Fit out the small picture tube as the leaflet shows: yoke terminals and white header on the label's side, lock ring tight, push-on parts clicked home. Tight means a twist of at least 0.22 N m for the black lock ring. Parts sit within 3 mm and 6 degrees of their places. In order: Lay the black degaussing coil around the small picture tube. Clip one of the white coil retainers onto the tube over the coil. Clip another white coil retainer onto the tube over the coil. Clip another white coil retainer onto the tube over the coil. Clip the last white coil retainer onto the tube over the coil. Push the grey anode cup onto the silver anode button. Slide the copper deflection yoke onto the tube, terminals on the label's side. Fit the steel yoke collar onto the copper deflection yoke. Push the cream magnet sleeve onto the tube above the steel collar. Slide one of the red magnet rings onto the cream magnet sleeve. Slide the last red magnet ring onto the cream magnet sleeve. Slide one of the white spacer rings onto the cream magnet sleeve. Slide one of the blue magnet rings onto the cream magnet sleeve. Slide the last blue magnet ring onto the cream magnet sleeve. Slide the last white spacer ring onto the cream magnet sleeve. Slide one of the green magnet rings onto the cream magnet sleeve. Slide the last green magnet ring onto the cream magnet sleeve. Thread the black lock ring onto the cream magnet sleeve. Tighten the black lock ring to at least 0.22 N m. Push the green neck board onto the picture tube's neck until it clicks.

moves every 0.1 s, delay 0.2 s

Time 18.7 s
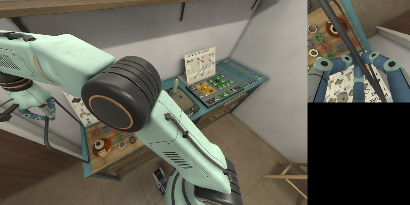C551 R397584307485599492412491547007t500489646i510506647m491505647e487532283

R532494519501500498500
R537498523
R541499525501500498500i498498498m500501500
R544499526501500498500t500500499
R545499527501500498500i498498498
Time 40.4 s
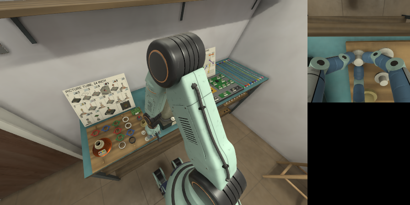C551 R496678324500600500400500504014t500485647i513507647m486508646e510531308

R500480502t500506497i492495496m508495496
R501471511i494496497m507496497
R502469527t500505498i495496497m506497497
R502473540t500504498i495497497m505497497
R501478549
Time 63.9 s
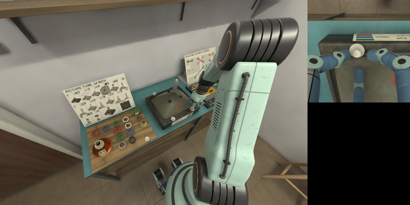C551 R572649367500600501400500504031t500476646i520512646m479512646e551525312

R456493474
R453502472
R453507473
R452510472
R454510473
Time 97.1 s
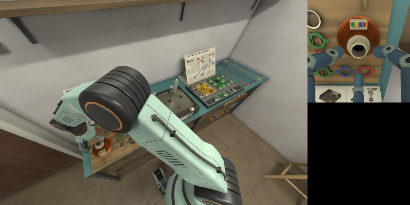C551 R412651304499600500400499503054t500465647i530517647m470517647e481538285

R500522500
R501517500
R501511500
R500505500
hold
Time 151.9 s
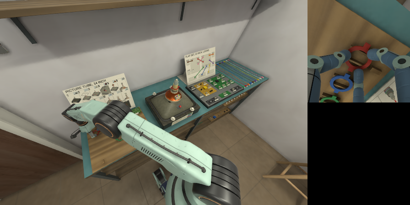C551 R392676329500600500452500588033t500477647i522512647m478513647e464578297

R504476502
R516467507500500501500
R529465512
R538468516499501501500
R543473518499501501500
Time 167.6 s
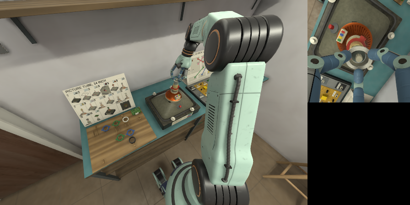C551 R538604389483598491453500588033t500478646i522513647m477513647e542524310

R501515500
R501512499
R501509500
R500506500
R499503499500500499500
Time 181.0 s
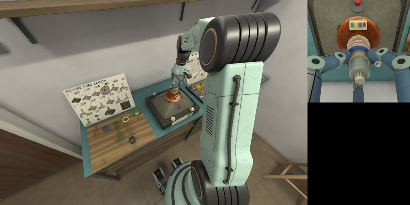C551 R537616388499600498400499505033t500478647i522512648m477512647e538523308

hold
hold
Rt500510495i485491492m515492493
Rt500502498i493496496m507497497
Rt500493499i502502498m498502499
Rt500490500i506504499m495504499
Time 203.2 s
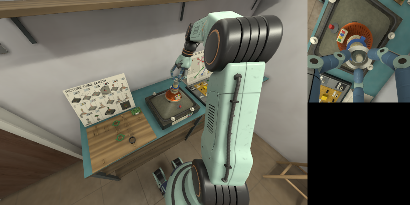C551 R538605389483598491453500588033t500477646i523512647m478512647e542524310

R501512501
R500509500
R500506500
R499503499
R498501499500500499500
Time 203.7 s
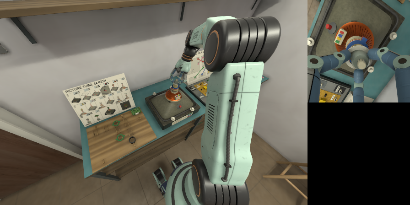C551 R538611389482598492454498589033t500477646i523512647m478512647e542525311

R497500498501500498500
R496501498502500497500
R497501498502500496500
R497502499503500495500
R497504498503500493500
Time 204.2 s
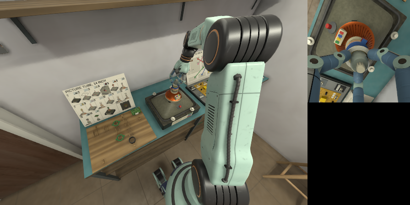C551 R537612388486599494453498588033t500477646i522512647m477512647e541524310

R497505498504500492500
R499507499503500493500
R500508500502500496500
R500510500501500498500
R500510500
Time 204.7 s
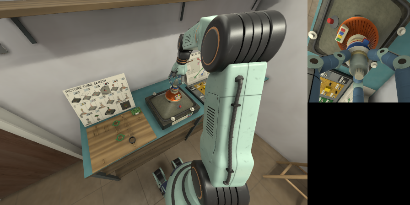C551 R537614388498600500453499588033t500477646i522513647m477512647e538522307

hold
R500502500
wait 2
Rt500509497i487493494m513493494
Rt500502499i495497497m506498497
Rt500494500i503502499m498502499
Rt500491500i506504499m495504499
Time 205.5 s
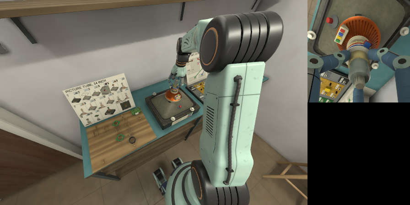C551 R537617388499600501453499588033t500477646i522512647m478512647e538522307

Rt500490501i506504500m494504500
Rt500495500
Rt500499500m498501500
hold
R500492500
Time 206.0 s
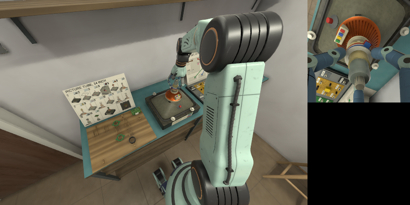C551 R537617388499600501453499588048t500467646i528516646m472516646e538522308

R500479500
R498471500
R495470500
R485478498
R470493496
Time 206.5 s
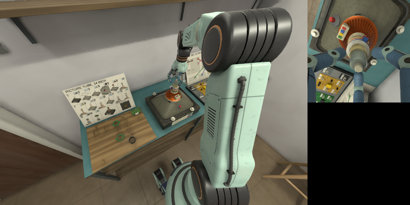C551 R537608388499600501453499588048t500468646i528516646m472516646e538521305

R458506494
R452516493
R452521493
R451523493
R451522492500500500500
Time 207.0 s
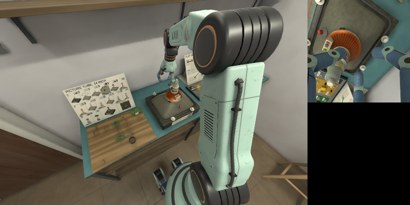C551 R517609386499600501453499588048t500468646i528516646m472516646e533520303

R452522491
R451523490
R452522489
R453522488
R454522486
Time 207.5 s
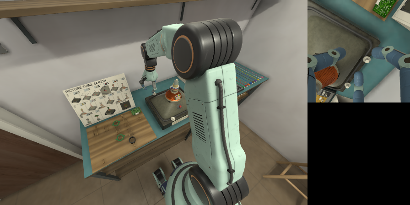C551 R491621381500600501453499588048t500468646i528516646m472516646e523525307

R454523484
R455522482
R455523480499499500500
R456522478
R457522477
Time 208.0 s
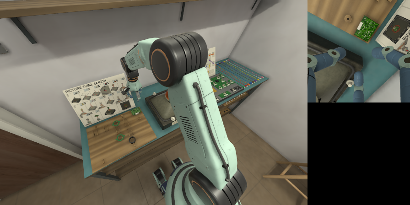C551 R466633373500600501453500588048t500468646i528516646m472516646e511531309

R458522475
R459523474
R461523474
R462526473
R464530474
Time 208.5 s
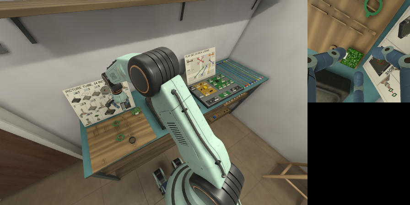C551 R443646360501600500453500588048t500468646i528516646m472516646e498539308

R469534478
R477537484
R486534490
R494525496
R498515499
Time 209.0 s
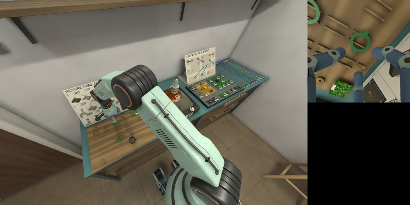C551 R426663348501600500452500588048t500468646i528516646m472516646e485550307

hold
hold
hold
hold
R501510499
R501520499
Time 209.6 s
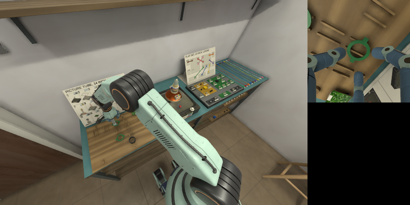C551 R425669348500600500452500588048t500468646i528516646m472516646e482555308

R500520500
R500515500
R500507500
hold
R500500500
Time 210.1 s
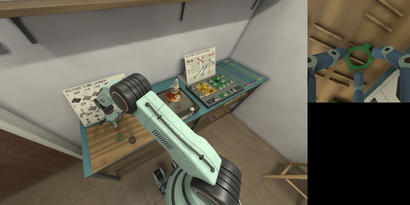C551 R425676348500600500452500588048t500468646i528516646m472516646e480559309

hold
Rt500505500i495497500m505498500
Rt500511500i490494500m510494500
Rt500511500i490494500
Rt500500499i499499499m501499499
Rt500506497i491495496m509495496
Rt500507497i490495495m510495495
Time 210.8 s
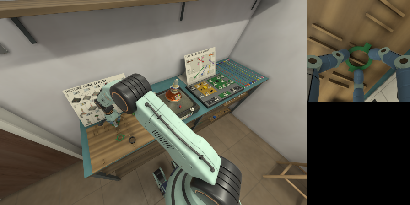C551 R425676348500600500452500588033t500477647i522513647m478512647e480559309

Rt500508498i489494496m511494496
Rt500509497i487494495m513494495
Rt500509497i486493495m514493495
Rt500510496i485492494m515492494
hold
R500501500
R500498500
R501486500
R503472501
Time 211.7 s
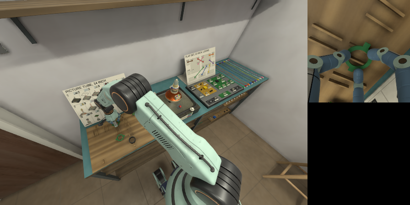C551 R425676348500600500452500588033t500476646i522512647m478512647e480559309

R510460504499500501500
R519453508
R527453511499500501500
R532457512499500502500
R536460513498500502500
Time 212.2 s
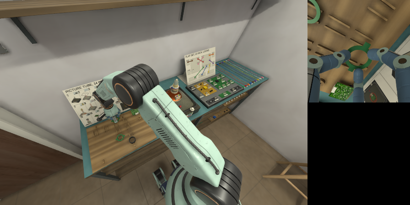C551 R430660349499600499452500588033t500476646i522512647m478512647e487548307

R539462515
R540464516499500501500
R540467515499500501500
R541467516499501501500
R542468516498501501500
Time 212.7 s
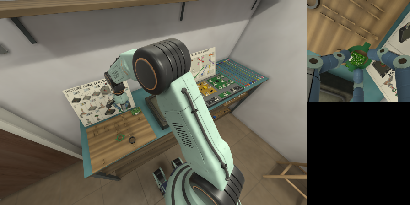C551 R449639356495600498452500588033t500476646i522512647m478512647e504532304

R543469516498500501500
R543469517499500501500
R543470517499500501500
R544473517499500501500
R545475517499500501500
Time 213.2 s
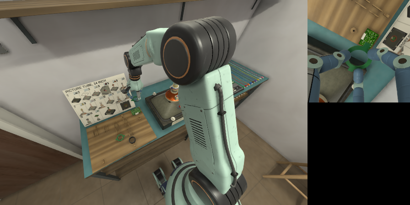C551 R472621365491600495453500588033t500476646i522512647m478512647e518522301

R546476517499500501500
R546477518499501501500
R548478519499501501500
R548480518499500501500
R548481518499500501500
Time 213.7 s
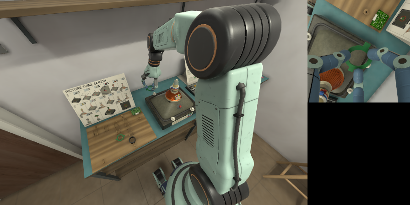C551 R497607374488599494454500589033t500476646i522512647m478512647e529519299

R548483518499500501500
R549485519499500501500
R548490518499500501500
R544496517
R531508512500500501500
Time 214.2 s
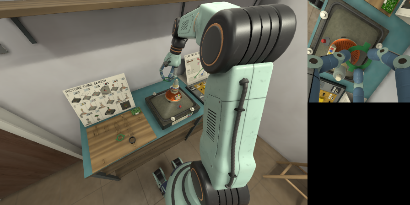C551 R523597384485598492454500589033t500476646i522512647m478512647e537520304

R518518506
R507520502
R501518501
R500511500
R500503500
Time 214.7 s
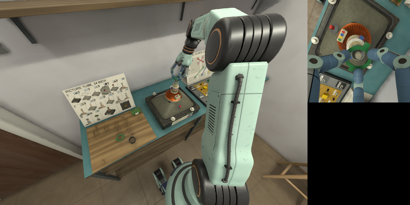C551 R538602389483598491454500589033t500476646i522512647m478512647e542524310

hold
hold
R500506500499501500500
R501512501499502501500
R501514501
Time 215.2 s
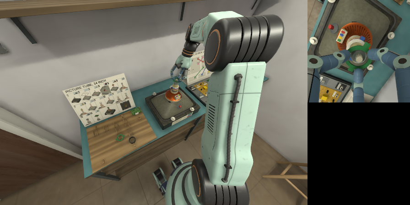C551 R538605389483598491454500589033t500476646i522512647m478512647e542524310

R501513500
R500509500
R500505500
R499503499
R498501498501500499500
